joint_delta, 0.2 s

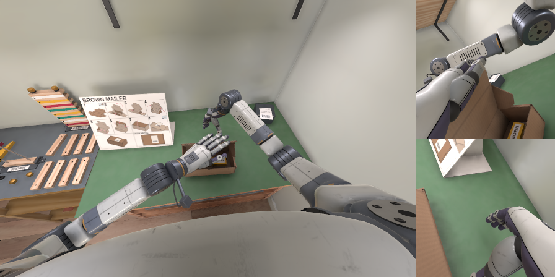R joints 40 17 -34 80 44 -84 -2, 586 -103 121, -29 -2 -96, 78 57 -25, 96, tips 16 -12 123, 21 106 124, 4 106 125, -12 107 121, -28 104 102. L joints 16 33 -57 133 18 -40 16, 364 -63 213, 28 -48 -83, -42 71 -56, 30, tips 55 -104 75, 27 -143 97, 4 -154 102, -18 -145 98, -39 -122 85. Torso joints 773. Base. Head -9 54. Camera 122 -11 705, 58 -9 -81, -15 -99 0

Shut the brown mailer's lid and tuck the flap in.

R499501500502500500500500t499501500i500500500m500500500r500500500l500500499 L529519501466543538490501t500500500i500500500m500501501r500500500l500500500 B500500500 E500500
